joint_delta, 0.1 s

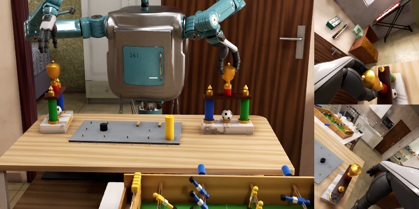R joints 85 69 -41 122 76 -98 44, 462 -329 317, 0 0 -100, 100 0 0, 96, tips 15 -12 123, 21 106 124, 4 106 125. L joints 136 38 -139 76 111 -110 158, 489 413 248, 0 0 -100, 73 -68 0, 48, tips 15 -15 124, 23 -79 125, 6 -77 126. Torso joints 266. Base. Camera 2275 473 617, -94 -18 -27, -19 98 -1

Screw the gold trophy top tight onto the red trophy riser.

R500499500500499500500500 L558565511672346572315485t501484498i499510499m500508499 B500500500
